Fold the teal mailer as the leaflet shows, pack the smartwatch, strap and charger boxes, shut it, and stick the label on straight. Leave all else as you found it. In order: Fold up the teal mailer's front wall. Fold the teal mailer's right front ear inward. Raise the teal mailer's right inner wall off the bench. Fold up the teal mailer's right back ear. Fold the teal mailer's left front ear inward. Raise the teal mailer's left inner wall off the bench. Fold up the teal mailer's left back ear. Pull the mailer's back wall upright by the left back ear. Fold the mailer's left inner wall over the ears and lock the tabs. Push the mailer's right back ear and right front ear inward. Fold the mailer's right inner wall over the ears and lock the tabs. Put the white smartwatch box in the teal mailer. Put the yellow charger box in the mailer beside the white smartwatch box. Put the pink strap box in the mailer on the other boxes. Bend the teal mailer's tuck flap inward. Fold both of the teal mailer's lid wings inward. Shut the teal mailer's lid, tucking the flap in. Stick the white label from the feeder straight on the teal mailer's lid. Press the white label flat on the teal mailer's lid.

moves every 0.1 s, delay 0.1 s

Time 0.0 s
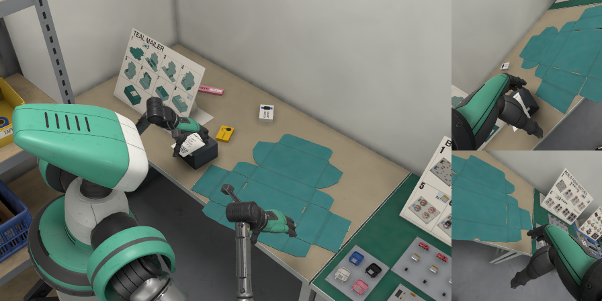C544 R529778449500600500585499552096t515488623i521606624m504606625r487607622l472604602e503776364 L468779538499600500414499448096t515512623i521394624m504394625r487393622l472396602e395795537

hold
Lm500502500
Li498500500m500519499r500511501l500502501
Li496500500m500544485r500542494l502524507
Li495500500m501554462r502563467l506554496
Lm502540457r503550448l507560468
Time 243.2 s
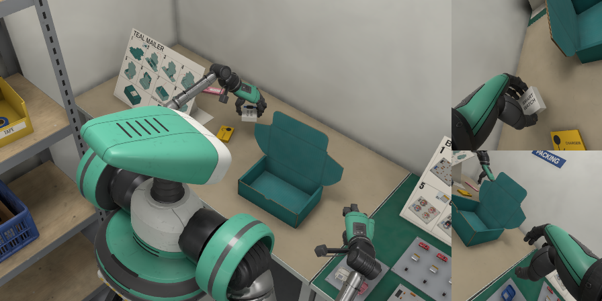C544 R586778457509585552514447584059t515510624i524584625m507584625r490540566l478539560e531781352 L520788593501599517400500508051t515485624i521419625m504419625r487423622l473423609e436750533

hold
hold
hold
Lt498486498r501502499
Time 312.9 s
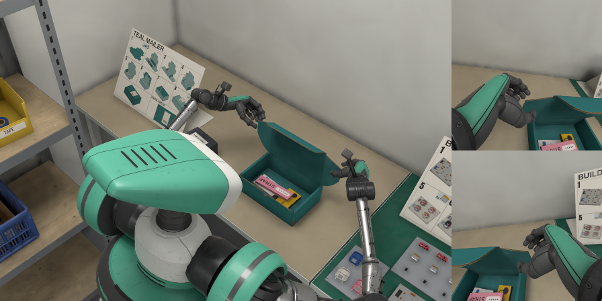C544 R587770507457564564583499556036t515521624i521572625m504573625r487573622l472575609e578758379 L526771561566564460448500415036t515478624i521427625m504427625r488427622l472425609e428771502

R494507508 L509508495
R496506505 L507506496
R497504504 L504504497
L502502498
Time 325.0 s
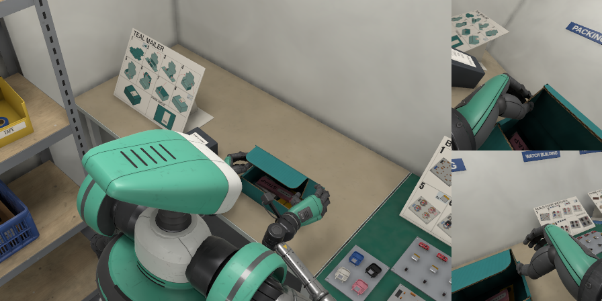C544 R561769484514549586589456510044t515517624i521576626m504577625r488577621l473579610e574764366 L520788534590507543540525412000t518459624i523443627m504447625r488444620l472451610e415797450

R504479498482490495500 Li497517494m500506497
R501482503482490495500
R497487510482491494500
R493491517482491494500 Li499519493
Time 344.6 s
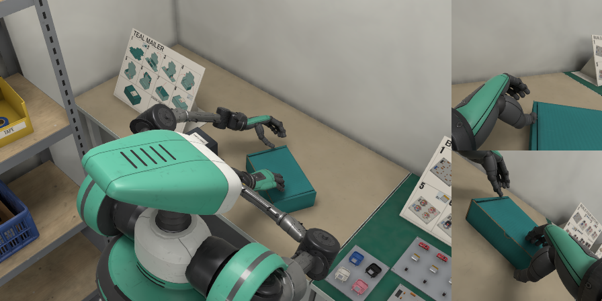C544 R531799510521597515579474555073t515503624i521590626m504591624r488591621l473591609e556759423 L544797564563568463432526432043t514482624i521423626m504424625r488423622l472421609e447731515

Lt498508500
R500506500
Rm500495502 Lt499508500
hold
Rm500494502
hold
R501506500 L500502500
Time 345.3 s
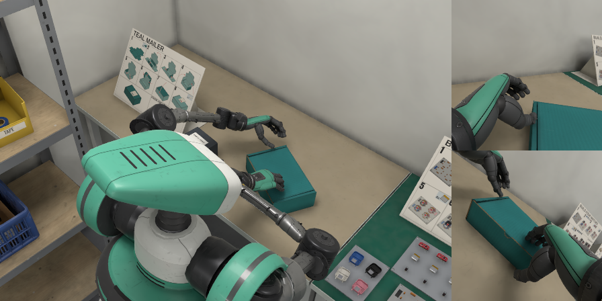C544 R531799511522596516579473555073t515503624i521590626m504591625r488591621l473591609e556759423 L544797564563568463432526432044t515483624i521423626m504424625r488423622l472421609e447731515

R501504500m501494501 L500501500
R501502500499499501500 L499498501
R502499499m501494501 L498495502e495499502
R501495499500500500500 L497492503e494498502
R501490498 L496489504500501500500t501498500e493497501
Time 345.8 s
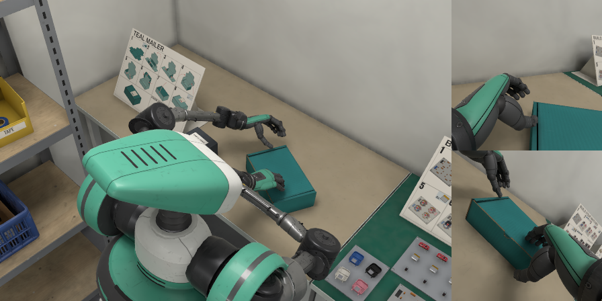C544 R531799510522596515579473556070t515503624i521590626m505587626r488591621l473591609e556758423 L544795565563568463432526432051t514490624i521423626m504424625r488423622l472421609e445730515

R500483496501500499500m499500500 L493485504t501494500
R500478494m499504499 L488483507t501494500
R499474493e506489501 L486479508t501496500e484489503
R498474492m500503499 L483478509e481491503
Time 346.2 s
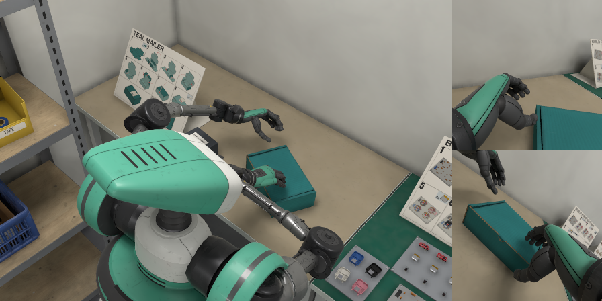C544 R531791508523596516578472555071t515503624i521590626m504589625r488591621l473591609e558756423 L540789568562568462431526432045t515484624i521423626m504424625r488423622l472421609e440727516

R498477493 L485480508e483492502
R498483494 L488485506500500500500t500499500e489494502
R499489496 L493492504
L497495502
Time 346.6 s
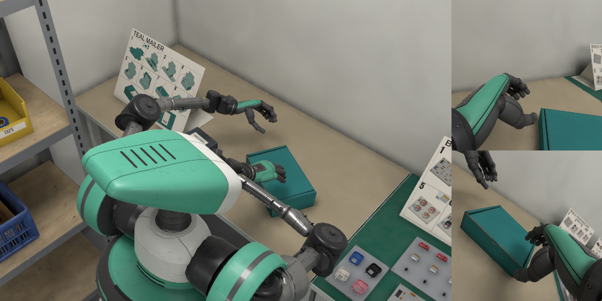C544 R530783506523596516578472555072t515503624i521590626m504590625r488591621l473591609e560753423 L535782570563568463431526432044t515483624i521423626m504424625r488423622l472421609e435724517

hold
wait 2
Lt500501500i500499500m500499500
Lt500507501i501491501m500495501r500506498l500501500
Lt500517501i502483501m501485502r500522487l503516497
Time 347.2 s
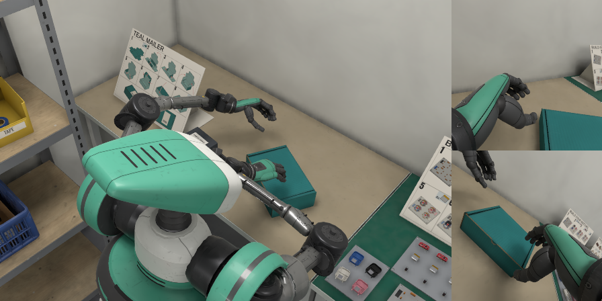C544 R530783506523596516578472555072t515503624i521590626m504590625r488591621l473591609e560753423 L535782571563568462431526432045t515483624i521423626m504423625r488423621l472421609e435724517

Lt500524499i503476499m502477501r501533468l506534483
Lt500522497m502476499r502527453l506537461
Lt500513498i501490498r502514464l503521456
Lt500506499i500495499r501503483l501505473
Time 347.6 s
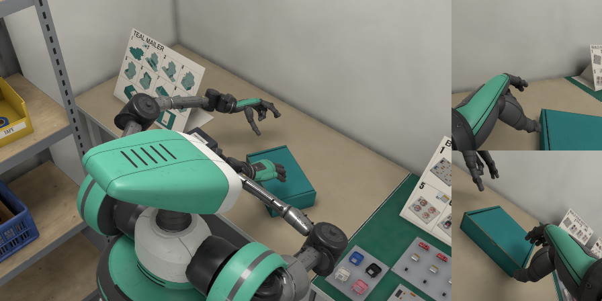C544 R530783506523596516578472555072t515503624i521590626m504590625r488591621l473591609e560753423 L535782571563568462431526432096t515509623i524398625m506397626r489459579l479461580e435724517

hold
Lr500499495l500499496
R502500500500499500500t500506500i500496500m500494500r500494500l500495501 L495500499501499500500t500490501i500505500m500506500
R505500501499496501500t500512500i500490500m500489500r500489500l500489501 L486501496504498500500t500488501i500510500m500512500e475500502
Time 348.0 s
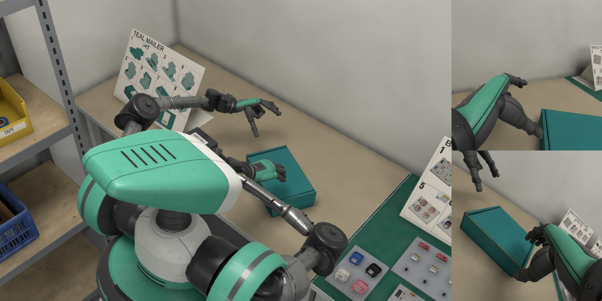C544 R530783506523596516578472556072t515503624i521590626m504590625r488591621l473590609e560753423 L535782571563568462431526432096t515512623i523396625m506394625r490460568l479461561e434724517

R509499502498492501500t500513500i500489500m500488500r500488500l500490500 L473500492508496499500t500489501i500510500m500512500
R513499503497487501500t500511500i500489500m500488500r500488500 L459500488513494498500t500489500i500507499m500512500
R516500504496484502500t500510500i500488500m500489500r500489500l499493499 L450498485515493497500t500487500i501508499m500512500
R518500504495482502500t500508500i500494500m500495500r500495500l499497500 L446499483516493497500t500488500i500511500m500512500
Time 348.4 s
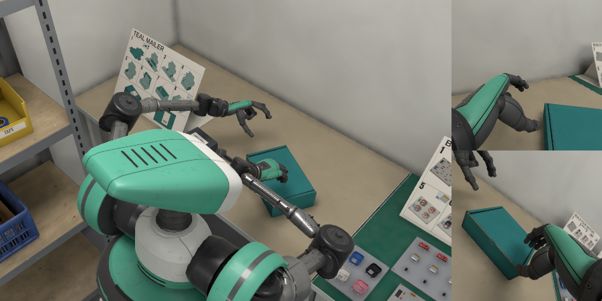C544 R534783507520597516571475566043t515518624i521577626m504575625r488575622l473578609e566752418 L523782568566572476436536432072t515496624i523409626m506410625r490460566l478461560e411725516

R518500504496483502500t500502500i500495500m500496500r500496500l500496500 L451499483515494497500t500488500i500511500m500512500
R516499503497486502500m500500501l500497500 L459500486513495498500t500490500i500512500m500512500
R513499503497488502500t500504499i500494499m500498500 L466500489511496498500t500491500i500512500m500512500
R511500503497489501500t500502500i500499500m500499500 L469501490510496498500t500491500i500512500m500510500
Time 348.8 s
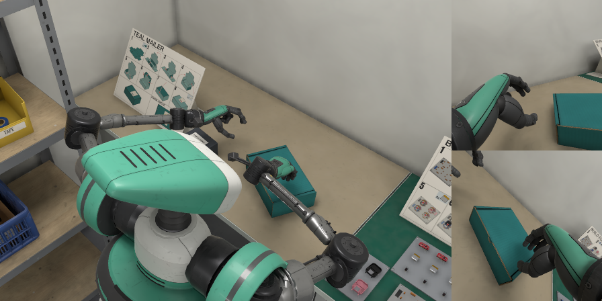C544 R541783508514598514555481581033t515522624i521570626m504570626r488570622l473573609e571750411 L505781563569572497443552436042t515481624i524424625m506426625r490460566l478461560e389733506

R511500503498489501500t500505499i500497499m500498499 L468501491510496498500t500493500i500505500m500505500e471505479
R511500502498489501500t500500501i500502500m500500499 L468500490510496499500t500497500i500504500m500503500
R512500502498489502500m500501500e508493490 L468498491511495499500
R514500503497488502500 L463500488512495498500t501494498i500506499m500505499r500500499l501500499
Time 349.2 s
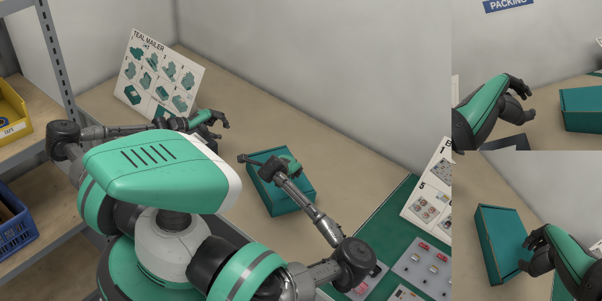C544 R545783510511599512542485589028t515525624i521568625m504569625r488569622l473572609e574748408 L492781559570570510448561440027t515474625i524432626m506433625r490460566l478461560e378732498

R516500504496485502500t500499500m500500501 L454500487515493498500t500499500i500501500m500501500r500500499l501500500
R518500505495483502500 L448501484517493498500m500499500r500500501
R519499505496482502500 L447501484517492498500t500502501r500500501
R520499505496482502500 L447501484517493497500e491470485
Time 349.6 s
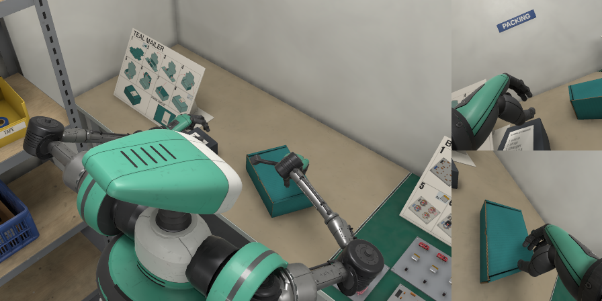C544 R551783511506600508522491597030t515524625i521569625m504569626r488569622l473572609e577745405 L473780555570564531455574450024t515473624i524434625m506434625r490460566l479461559e370720489

R520500505496481502500 L447502484517493497500e495475488
R519499505496482502500 L450504484516494498500e497483491
R518500505496482502500 L455508486514494498500
R515498505497485502500 L467516491511496498500
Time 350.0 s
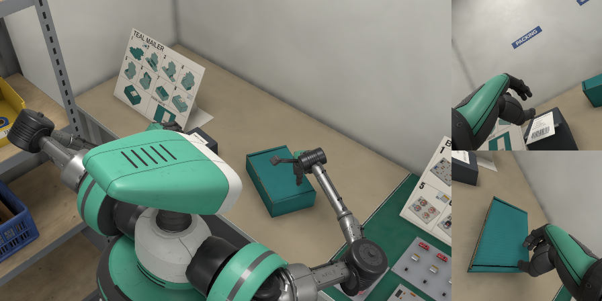C544 R559783513502600503498497600030t515524625i521569625m504569626r488569622l472572609e577743405 L453781549568553552462585463024t515473625i524434626m506434625r490460566l479461560e368712485

R511500503498489502500 L482527495506498499500
R506500502499494501500 L495535499503500499500
L500537501
R500500500 L501532501500500500500
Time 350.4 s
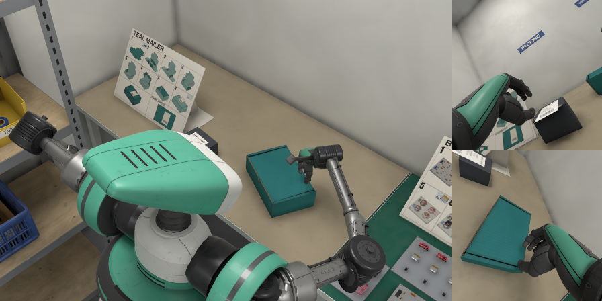C544 R563783514499600501484499599030t515524625i521569625m504569626r488569622l473572609e576743407 L446791548567547558464589470024t515473625i524434626m506434625r490460566l479461560e370722490

L501524500
L501513500
hold
L500501500
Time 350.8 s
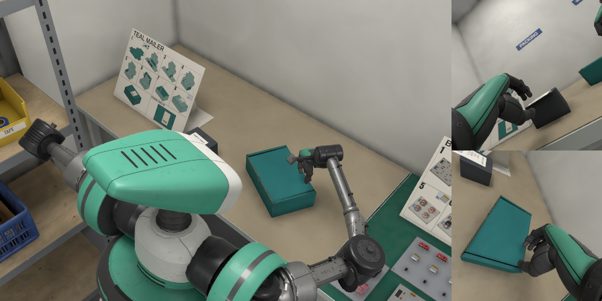C544 R563783514500600501484499599030t515524625i521569625m504569626r488569622l473572609e576743407 L446800548567547558465588469024t515473625i524434626m506434625r490460566l479461560e371727492

hold
hold
L503500501
L507501503
L513502506
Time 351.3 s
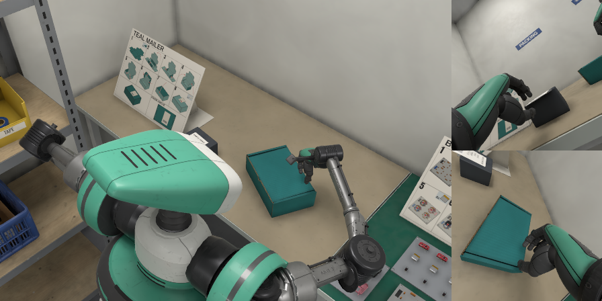C544 R563783514500600501484499599030t515524625i521569625m504569626r488569622l473572609e576743407 L447800549567547558464588469024t515473625i524434626m506434625r490460566l479461560e372728492

L516503508
L517503510
L514502510
L512500510
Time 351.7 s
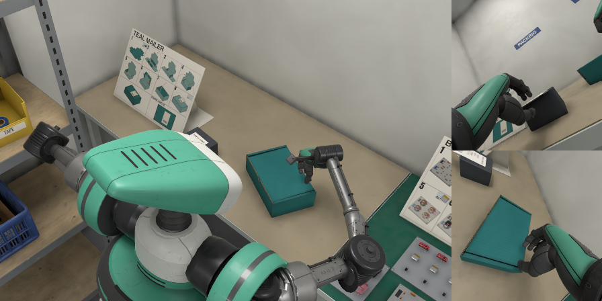C544 R563783514500600501484499599030t515524625i521569625m504569626r488569622l473572609e576743407 L453801552567547558464588469024t515473625i524434626m506434625r490460566l479461560e373732493

L510500508
L507500506
L504500503
L502499501
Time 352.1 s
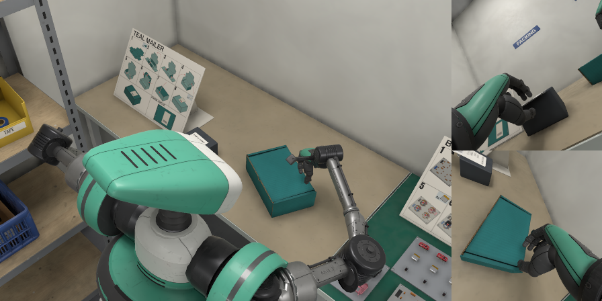C544 R563783514500600501484499599030t515524625i521569625m504569626r488569622l473572609e576743407 L456802555567547558464588469024t515473625i524434626m506434625r490460566l479461560e374734494

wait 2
L500500500
hold
Lt500494500i500505500m500505500
hold
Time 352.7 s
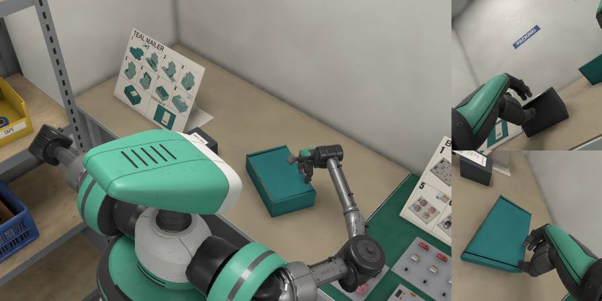C544 R563783514500600501484499599030t515524625i521569625m504569626r488569622l473572609e576743407 L457801555567547558464588469022t515472625i524435626m506435625r490460566l479461560e374734494

Lt500494500i500506500m500505500
Lt500495500i500506500m500505500
Lt500495500i500506500m500505500
Lt500495500i500506500m500505500
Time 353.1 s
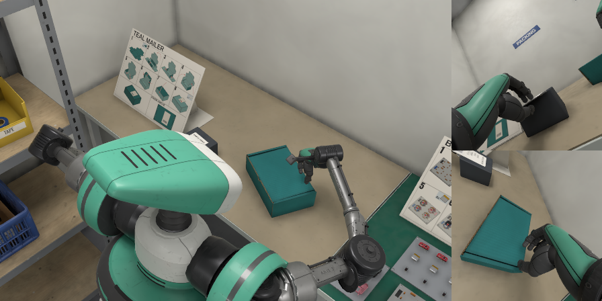C544 R563783514500600501484499599030t515524625i521569625m504569626r488569622l473572609e576743407 L457801555567547558464588469008t515465625i524442626m506441625r490460566l479461560e374734494

Lt500495500i500501499m500505500
Lt500495500m500500499
Lt500497499i499503499m500501499
Lt500496498i499506499m500504498r500500498l500500499
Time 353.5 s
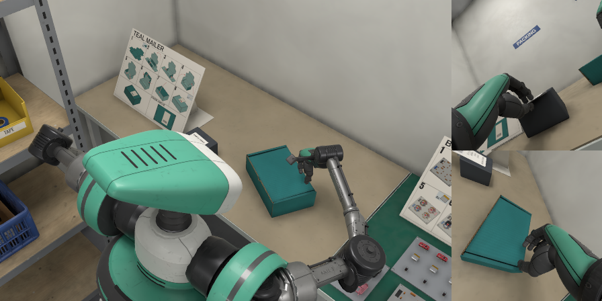C544 R563783514500600501484499599030t515524625i521569625m504569626r488569622l473572609e576743407 L457801555567547558464588469002t516460625i524443626m506442625r490460566l479461560e374734494

Lt500496498i499507499r500500497l500500497
Lr500500497
Lr500500497l500500497
Lr500500497
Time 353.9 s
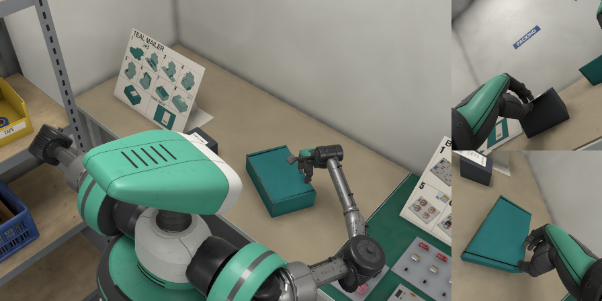C544 R563783514500600501484499599030t515524625i521569625m504569626r488569622l473572609e576743407 L457801555567547558465588470000t516460624i524445626m507444625r490460563l479461556e374734494

Lr500500497l500499498
Lr500499498
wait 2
L499501499r500499499l500499499
L499500499
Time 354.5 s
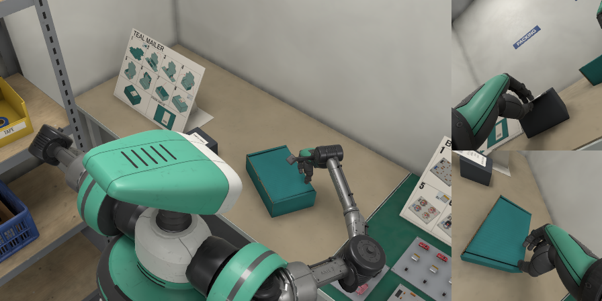C544 R563783514500600501484499599030t515524625i521569625m504569626r488569622l473572609e576743407 L457801555567547558465588470000t515460624i524445626m507444625r490459560l478460554e374734494

L497498497
L496496496
L494494494
L491491492
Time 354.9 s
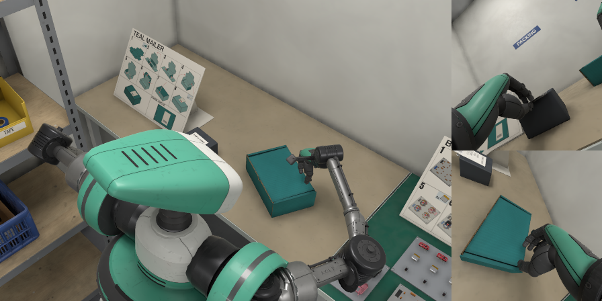C544 R563784514500600500484499599030t515524625i521569625m504569626r488569622l473572609e576743407 L457800555567547558465588469000t515459624i524445626m507445625r490458559l478459554e374732494

L489487490
L490483492t501496499m500502500
L492480494
L493475494
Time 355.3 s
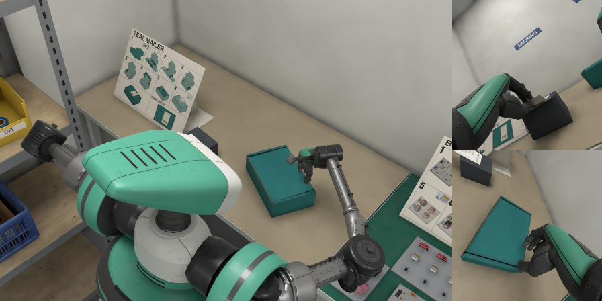C544 R562783514500600501484499599030t515524625i521569625m504569626r488569622l473572609e576743407 L453795552567547558464588469000t515459624i523447625m507445625r490458559l478459554e371725491

L492471493
L492468492
L492472493
L495478495500500499500
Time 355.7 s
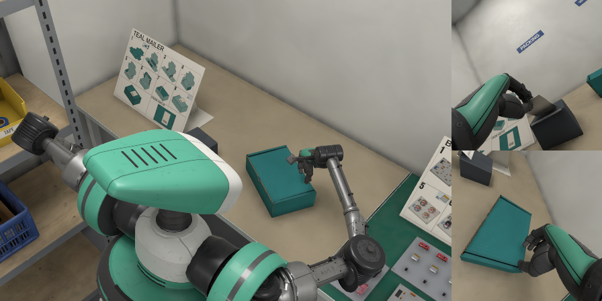C544 R563783514500600501484499599030t515524625i521569625m504569626r488569622l473572609e576743407 L450783549566547558464588469000t515459624i524447625m507446625r490458559l478459554e369714486

L497488497
L499494499
hold
hold
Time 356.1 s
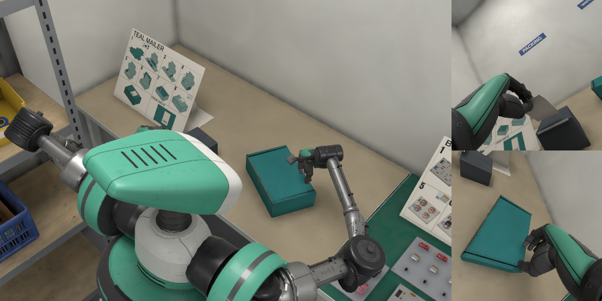C544 R563783514500600501484499599030t515524625i521569625m504569626r488569622l473572609e576743407 L448779548567547558465588469000t515459624i524447625m507446625r490458559l478459554e368711485

hold
L506500498500501500500
L514500496
L525499494500503500500
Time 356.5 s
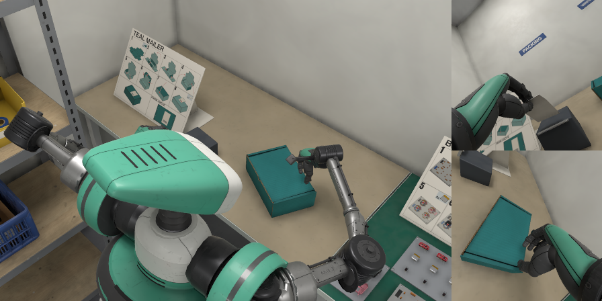C544 R563783514500600501484499599030t515524625i521569625m504569626r488569622l473572609e576743407 L450779548567547557464588469000t515459624i524447625m507446625r490458559l478459554e368712485

L533499492500504501500
L538499490500504501500
L539499489500504500500
L539499489500505500500
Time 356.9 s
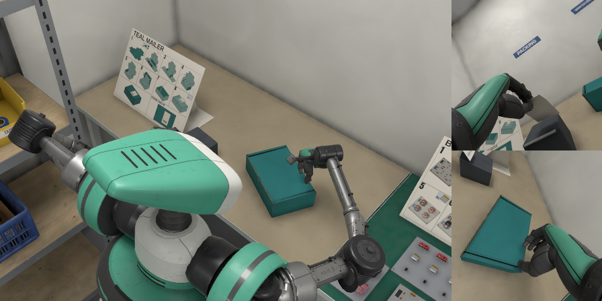C544 R563783514500600501484499599030t515524625i521569625m504569626r488569622l473572609e576743407 L463779544570547554462588471000t515459624i524447625m507446625r490458559l478459554e369717488

L539498489499505500500
L539499489499505501500
L539499489500505501500
L540499489500505501500
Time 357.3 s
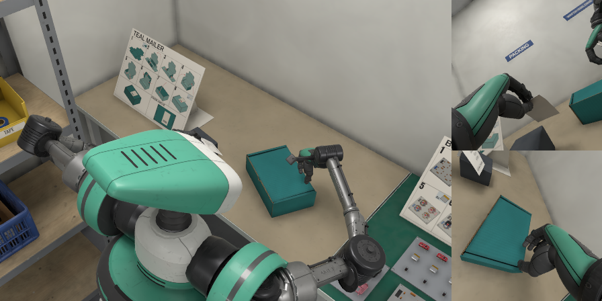C544 R563783514500600501484499599030t515524625i521569625m504569626r488569622l473572609e576743407 L481778539573548548460588474000t515459624i524447625m507446625r490458559l478459554e372725492

L540498489500504500500
L539498489500504500500
L539499489500505500500
L539499490499505501500
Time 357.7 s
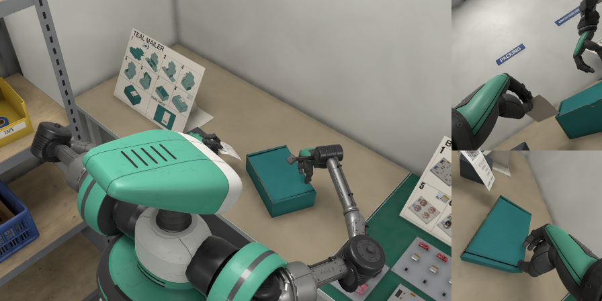C544 R563783514500600501484499599030t515524625i521569625m504569626r488569622l473572609e576743407 L495778535575548545458588476000t515459624i524447625m507446625r490458559l478459554e377736497

L539499490499505501500e520522512
L539498489500505500500
L539498489500505500500
L539500489500504501500
